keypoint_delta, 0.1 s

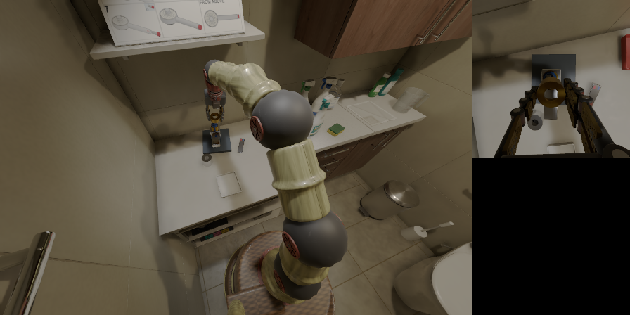R -112 533 686, -12 95 28, 98 7 19, 49. Base. Camera 756, 0 79 61, 100 0 0

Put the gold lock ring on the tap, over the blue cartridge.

R488497522512501505488498502 B500500500
